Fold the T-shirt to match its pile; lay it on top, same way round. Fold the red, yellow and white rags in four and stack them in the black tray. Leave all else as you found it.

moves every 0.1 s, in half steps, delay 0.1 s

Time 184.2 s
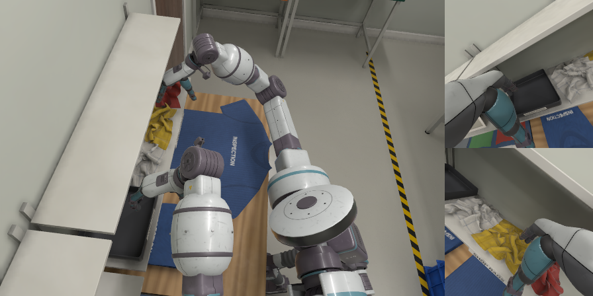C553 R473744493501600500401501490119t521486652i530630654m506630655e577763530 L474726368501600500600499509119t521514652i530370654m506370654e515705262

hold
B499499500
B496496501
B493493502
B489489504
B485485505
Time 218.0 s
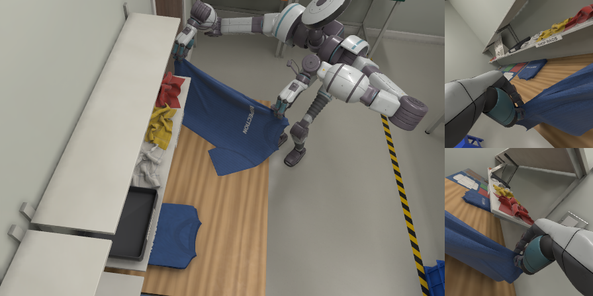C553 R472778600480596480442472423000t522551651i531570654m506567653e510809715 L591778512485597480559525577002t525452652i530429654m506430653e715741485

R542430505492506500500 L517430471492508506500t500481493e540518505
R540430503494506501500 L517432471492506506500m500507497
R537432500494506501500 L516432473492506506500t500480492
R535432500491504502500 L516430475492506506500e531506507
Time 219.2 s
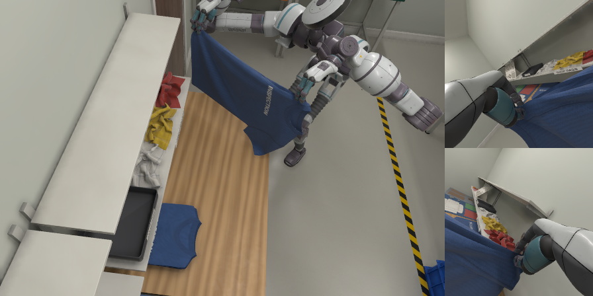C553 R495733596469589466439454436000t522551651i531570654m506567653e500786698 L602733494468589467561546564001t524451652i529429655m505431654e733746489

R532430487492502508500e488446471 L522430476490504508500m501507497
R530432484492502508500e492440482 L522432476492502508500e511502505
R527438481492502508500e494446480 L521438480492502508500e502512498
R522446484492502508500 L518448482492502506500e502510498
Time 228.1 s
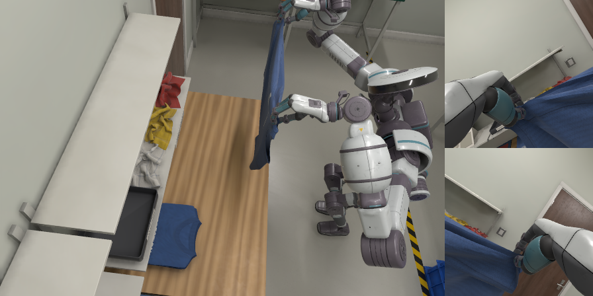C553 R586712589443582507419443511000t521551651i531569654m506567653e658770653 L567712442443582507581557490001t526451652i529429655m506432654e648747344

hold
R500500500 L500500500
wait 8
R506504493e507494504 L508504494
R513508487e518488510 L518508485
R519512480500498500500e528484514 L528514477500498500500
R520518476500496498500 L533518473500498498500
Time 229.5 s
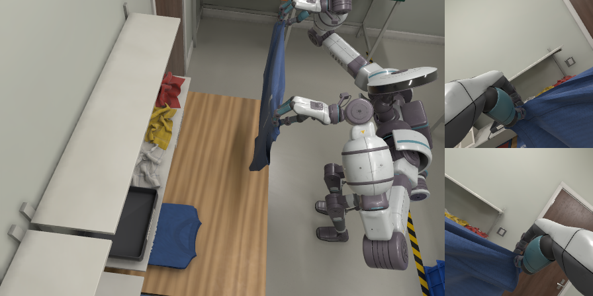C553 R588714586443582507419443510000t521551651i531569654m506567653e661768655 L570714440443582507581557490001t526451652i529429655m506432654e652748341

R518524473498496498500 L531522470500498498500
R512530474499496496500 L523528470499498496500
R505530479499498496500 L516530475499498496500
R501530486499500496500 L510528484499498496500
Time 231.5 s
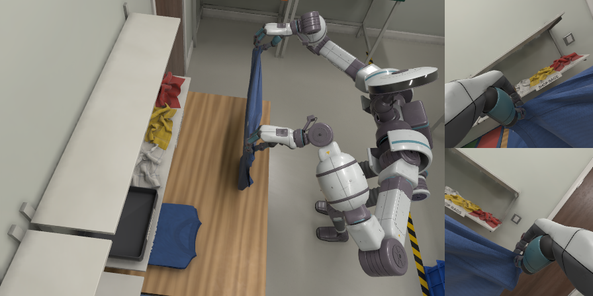C553 R563747583456590504411456509000t521551651i531569654m506567653e659784653 L548747436456589504589545491001t526452652i529429655m506432654e651758340

R464530504500500498500 L464530504500500498500
R462530504500500498500 L464530504500500498500
R464530504498500498500 L464530504500500498500
R464532504498500498500e483528484 L464530504500500498500
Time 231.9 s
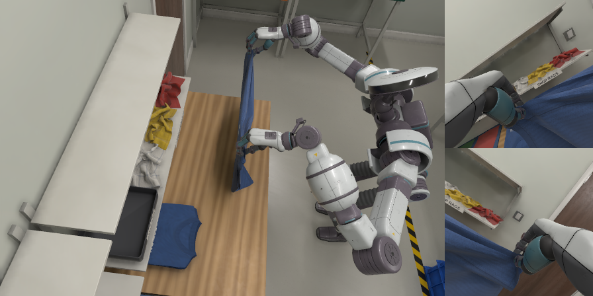C553 R555754583458591504410458509000t521551651i531569654m506567653e657788651 L541754436458590504590543491001t526452652i529429655m506432654e647760342

R464532504500500498500 L463530502498500498500
R464532504500500498500 L462532504498500498500
R464530504 L464532504500500498500e484504509
R466530505500500498500 L467532503500500498500e488502508
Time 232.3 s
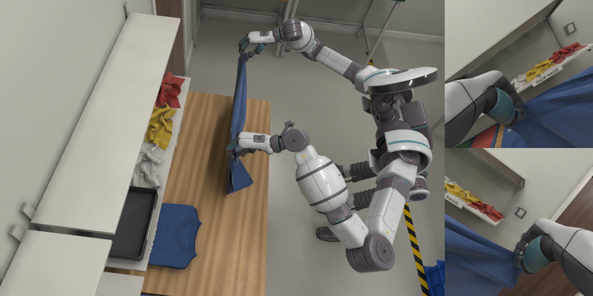C553 R547761584460591504409459509000t521551651i531569654m506567653e654793648 L533761437460591504591540491001t526452652i529429655m506432654e643761344

R466530505 L467530503
R464532504500500498500 L464532504500500498500
R462532504498500498500 L464532504
R464530504 L464530504500500498500
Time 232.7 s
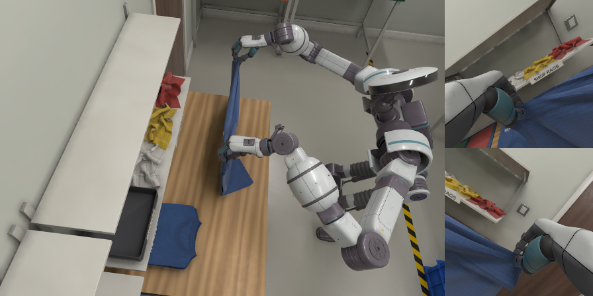C553 R540768585462592504408462509000t521551651i531569654m506567653e652795646 L525768438461592504592539491001t526452652i529429655m506432654e639763347

R470528504 L469528503
R475524503500500500500 L473522502498500500500
R481518504500502498500 L481516502
R485512501 L487514501500500500500
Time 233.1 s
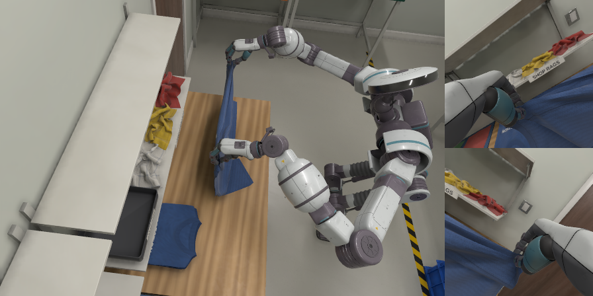C553 R534773586463593504408463509000t521551651i531569654m506567653e650798644 L519773438462593503592538491001t526452652i529429655m506432654e636764349

R494506501500500500500 L494508501
R498502500
hold
hold
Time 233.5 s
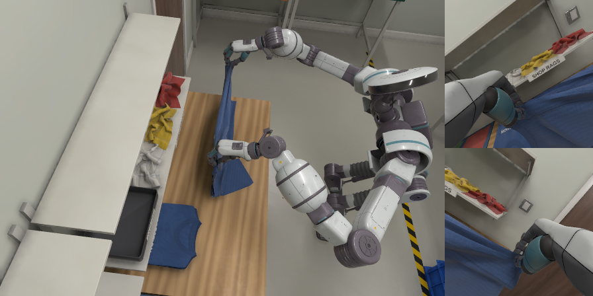C553 R533774586463593504408463509000t521551651i531569654m506567653e650798644 L518774439462593504592538491001t526452652i529429655m506432654e636765349

hold
hold
hold
R500500502
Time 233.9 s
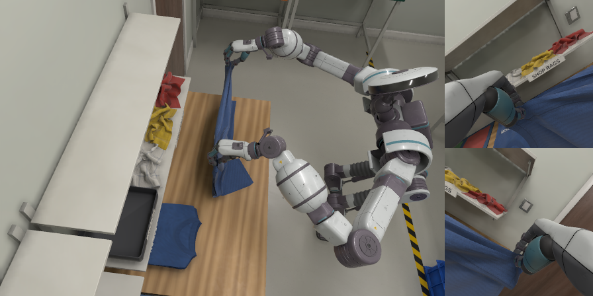C553 R533774586463593504408463509000t521551651i531569654m506567653e650798644 L518774439462593504592538491001t526452652i529429655m506432654e636765349

hold
hold
hold
hold
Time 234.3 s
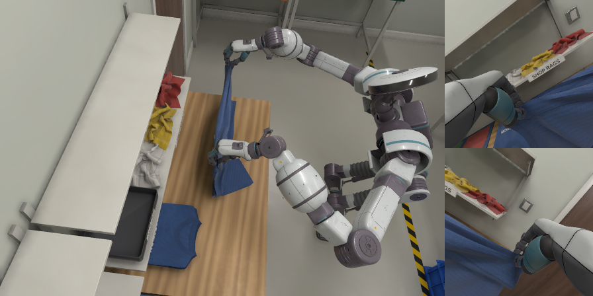C553 R533774586463593504408463509000t521551651i531569654m506567653e650798644 L518774439462593504592538491001t526452652i529429655m506432654e636765349

hold
hold
hold
hold
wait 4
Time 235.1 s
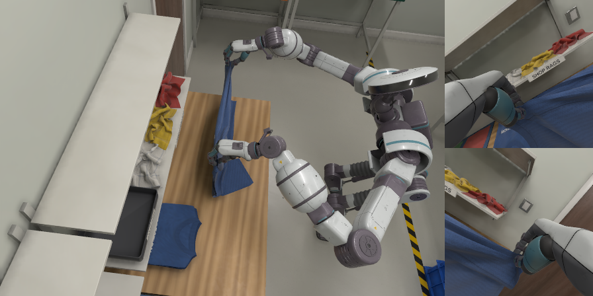C553 R533774586463593504408463509000t521551651i531569654m506567653e650798644 L518774439462593504592538491001t526452652i529429655m506432654e636765349

R496502501 L496502501
R491506502 L489506502
R483510502 L481510502e492494506
R477514503 L477514501
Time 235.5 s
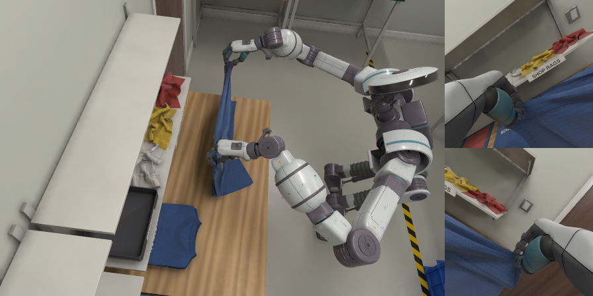C553 R531776586463593504408463509000t521551651i531569654m506567653e649799643 L516776439462593504592538491001t526452652i529429655m506432654e635764350

R472516504 L473514502
R469518503 L469520503
R467516503 L467518503
R466518505 L466518505
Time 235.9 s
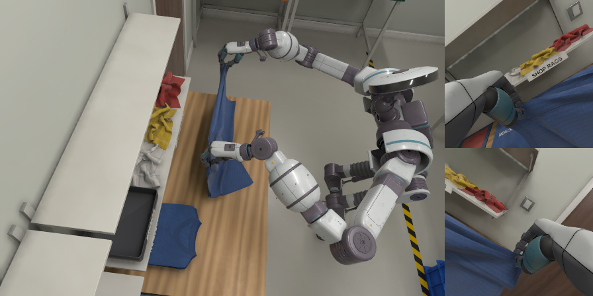C553 R525779587463593504408463509000t521551651i531569654m506567653e647800641 L510779439463593504592538491001t526452652i529429655m506432654e632765352

R468518505 L467516503
R468518505 L469516503
R467516503 L468516505
R467516503e488500491 L467516503
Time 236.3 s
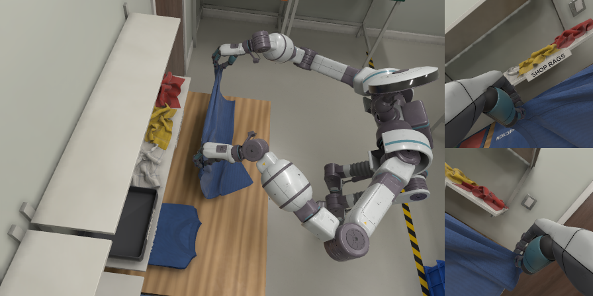C553 R518783588463593504408463509000t521551651i531569654m506567653e645801638 L503782440463593504592538490001t526452652i529429655m506432654e628767355

R470514504 L471516502e487500511
R474512505 L475512503
R483508502 L481506502
R487506501 L487506501
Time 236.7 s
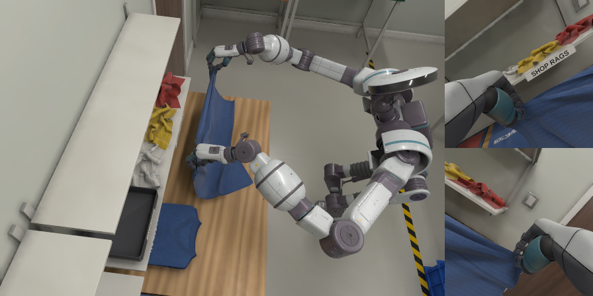C553 R512786588463593504408463509000t521551651i531569654m506567653e642801636 L497786441463593504592538491001t526452652i529429655m506432654e625767358

hold
R498500500 L498500500
hold
hold
hold
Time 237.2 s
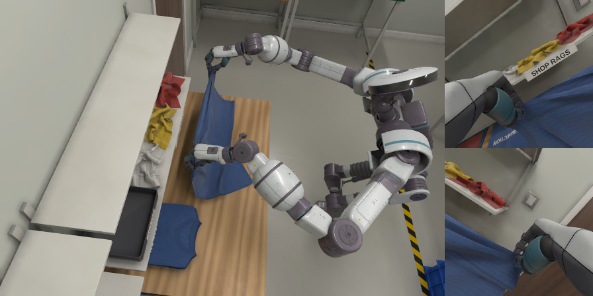C553 R510786588463593504408463509000t521551651i531569654m506567653e641802635 L496786441462593504592538491001t526452652i529429655m506432654e624768359

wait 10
R508500500 L508500500
R517500498 L517500498
R527502498500500502500 L528502496
R536504496 L536504496500500502500
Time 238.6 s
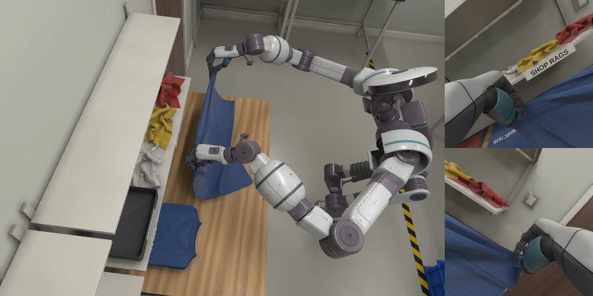C553 R513787588463593504408462509000t521551651i531569654m506567653e642802636 L498786441462593504592538491001t526452652i529429655m506432654e625768358

R542510495500500502500 L540510495
R544514496502500502500 L542514495502500502500
R542520497 L542520495e530504474
R540528497500500500500e536512522 L542526495e530504476
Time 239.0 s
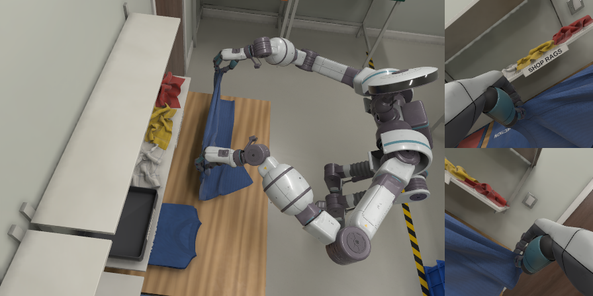C553 R523790587460592504409460509000t521551651i531569654m506567653e650806641 L508790440460592504591540491001t526452652i529429655m506432654e632770352

R538532494500500502500e538512523 L538532496500500502500e528508477
R538534496 L536534496
R538534496 L538536496
R536532496500500502500 L538532494502500502500
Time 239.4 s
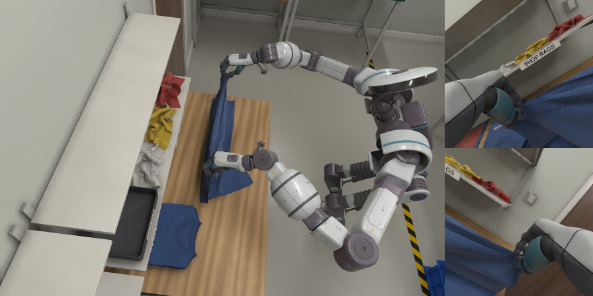C553 R531797586459591504409459509000t521551651i531569654m506567653e658809646 L516796439459591504591541491001t526452652i529429655m506432654e638772347

R536532496 L536534496
R536534496502500502500 L536534496500500502500
R536534496 L535534498500500502500
R536536496500500502500 L536534496502500502500
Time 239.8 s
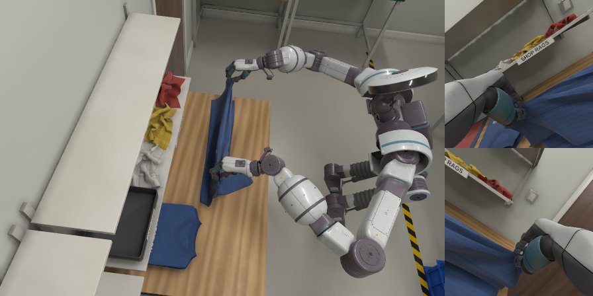C553 R539804585457590505410457509000t521551651i531569654m506567653e666813649 L524804438457590504590544491001t526452652i529429655m506432654e644775343

R535534498499500504500 L536534496502500502500
R536534496501498504500 L536534494499500504500
R536534496 L536536496499500504500
R536534496500500502500e542504515 L536534496
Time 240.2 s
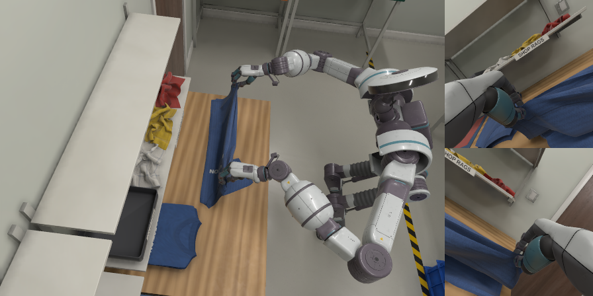C553 R546811584454589505412454508000t521551651i531569654m506567653e675816652 L532811437454589504588546491001t526452652i529429655m506432654e650777340

R535534498499500504500e544500516 L536534496502500502500
R536534496501500504500 L536534496501502504500
R538534496501500504500 L536536496
R536534496 L536534496499500504500
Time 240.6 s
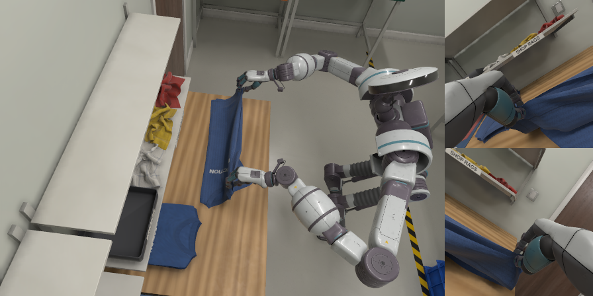C553 R554818584451587505413451508000t521551651i531569654m506567653e685817656 L540818436452588505587548491001t526451652i529429655m506432654e657779337

R536534496500500502500 L536534496501498504500
R536534496501500504500 L538536496501500504500
R538534496501500504500 L536534496
R538534494499500504500 L536534494499500504500
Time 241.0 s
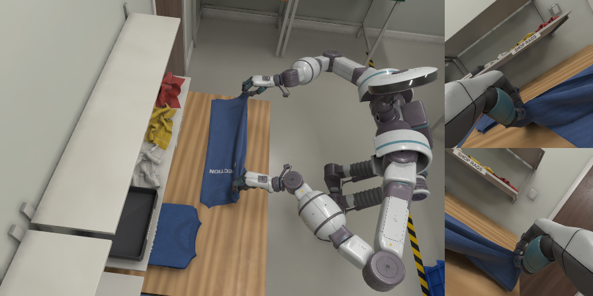C553 R561825583449586505414449508000t521551651i531569654m506567653e691818657 L547825436449586505585551491001t526451652i529429655m506432654e661780335

R536534496499500504500 L538534496501500504500
R536532496501500504500e539494511 L538534496501500504500
R538532496501500504500 L536532496501500504500
R538532496501500504500 L538532496
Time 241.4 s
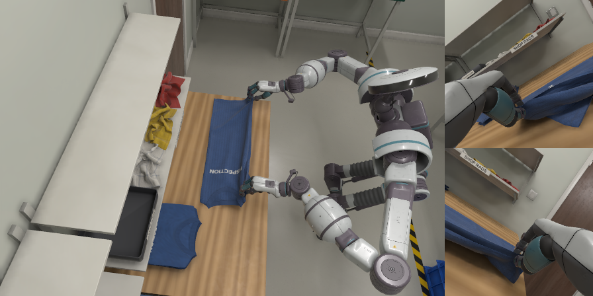C553 R570833582446584505416446508000t521551651i531569654m506567653e702818660 L556833435446584506583555492001t526451652i529429655m506432654e668781333

R538532496 L538532494499500504500
R538530496500500502500 L538530494
R536528496502500502500 L536528496502500502500
R531524497502500502500 L531524499502500502500
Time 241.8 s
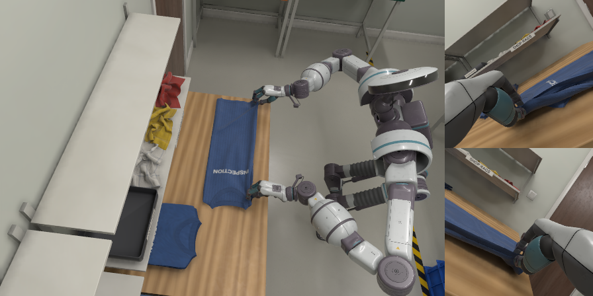C553 R577838582444583505418444508000t521551651i531569654m506567653e709817661 L563838434444583506582556492001t526451652i529429655m506432654e671781331

R523518497500500502500 L521518497500500502500
R515514497 L515514497
hold
R502502500 L502502500
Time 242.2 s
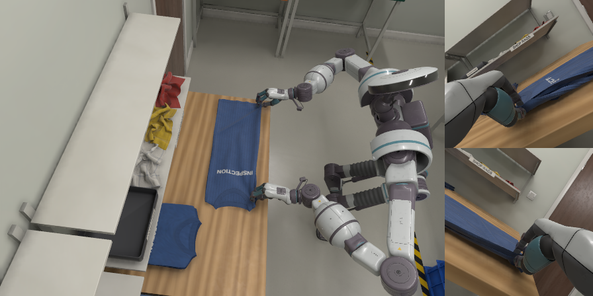C553 R582842581443582505418443508000t521551651i531569654m506567653e714817661 L567842434443582506581557492001t526451652i529429655m506432654e674781331

hold
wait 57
Rt502514495i499488496m501496498 Lt498484494i500514495m500504498
R500500500500500498500t501503499i499496499m500501500 Lt497495499i501506498m500500499
R502498500t500494502i499502500m500505501 L502498500500500498500t496504501i501500500m500496501
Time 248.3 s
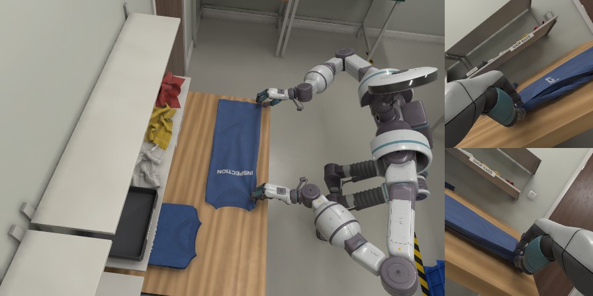C553 R582842581443582505418443508000t521551651i531569654m506567653e714817661 L567842434443582506582557492001t526451652i529429655m506431654e674781331

Rt500489502i499507500m500509501 Lt496508501i501496500m500493501
R502500500498500498500t500492502i499504500m500505501 L502498500498500498500t496505501i500498500m500496501
R500500500t500493501i500505501m500504501 Lt498507500i500495499m500496500
Rt500498500i500502500m500501500 Lt499502500i500499500m500499500
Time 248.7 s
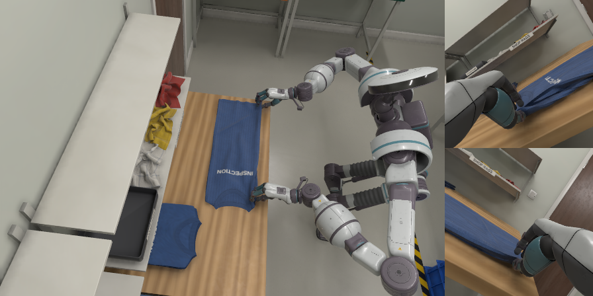C553 R582842581445583505417444508012t521542653i530574654m506575655e713816662 L568841434444583505582556492012t521458653i530426655m505425655e674780331

R500500500500500498500t500496500i500504500m500504500 L500500498500500498500t500504500i500496500m500496500
Rt500500499i500501500m500501500 Lt501501500i500498500m500498500
R500498498t500497500i500503500m500503500 L500498500500500498500t501504500i500495500m500495500
R500498498500500498500t500494500i500506500m500506500 Lt500506500i500494500m500494500
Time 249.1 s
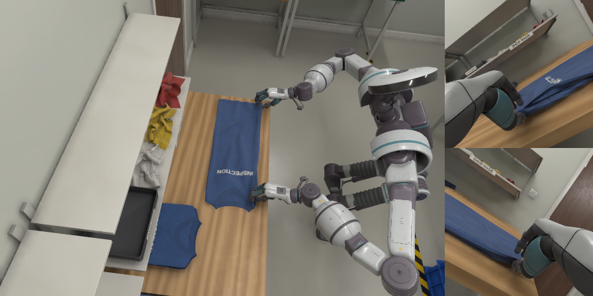C553 R582842581445584505417445508018t521539653i530577654m506577655e713816662 L568842433445583506583555492019t521462653i530423654m505422655e674780331

R500500500
Lt500503500
hold
hold
R506500499498500498500t500498500i500501500m500501500 L506500499498500498500t500502500i500499500m500499500
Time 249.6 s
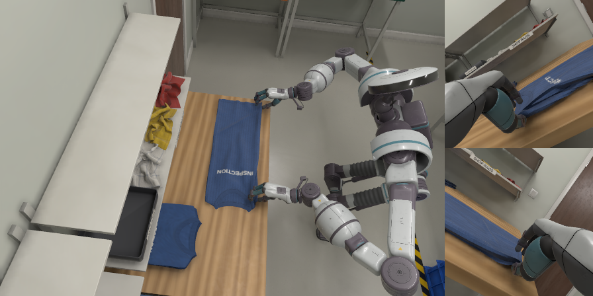C553 R582842581446584505416446508030t521533653i530583654m506583655e713816662 L568841434445584506583555492030t521467653i530417655m505416655e674780331

R513498499499500496500 L513500499499500494500
R519496498500500492500t500495500i500504500m500505500e498478508 L519496496500500490500t500505500i500495500m500496500
R523492497499500487500t500499500i500501500m500501500 L522492495499500487500t500501500i500498500m500499500
R519488498498500483500t500496500i500504500m500504500 L519488496498500483500t500504500i500496500m500496500
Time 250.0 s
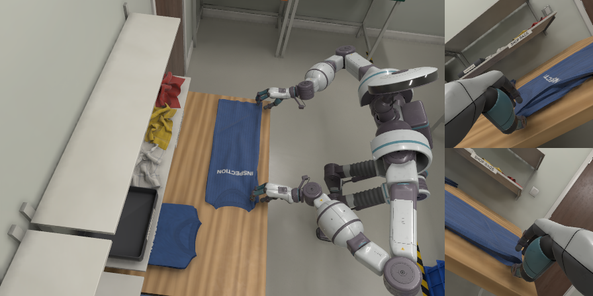C553 R586841581451587505413451508036t521530653i530586654m506587655e713812663 L572841433451587505587549491036t521470653i530414655m505414655e677778330

R513482499497500479500t500499500i500501500m500501500 L515482499496500481500t500501500i500499500m500499500
R506466499497500477500t500495500i500505500m500505500 L506466499497500477500t500505500i500496500m500495500
R502450500497500475500t501499500i500501500m500501500 L502450500497500475500t500501500i500499500m500499500
R500438500497500475500t501496500i500504500m500504500 L500438502497500477500t500504500i500496500m500496500
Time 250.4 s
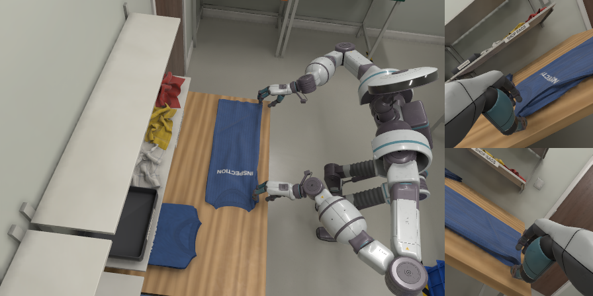C553 R589836580463593503407463509042t521527653i530589654m506589655e709809664 L574836433464593504593536491042t521473653i530411655m505411655e677776330

R498434500499500479500t500499500i500501500m500501500 L498434502499500479500t500501500i500499500m500499500
R494432499498500481500t500495500i500504500m500504500 L495432503498500481500t500505500i500496500m500496500e476486505
R488434497498500483500t500499500i500501500m500501500 L490432506498500483500t501501500i500499500m500499500e467486509
R480432496500500484500t500496500i500504500m500504500 L484430509498500483500t501504500i500496500m500496500
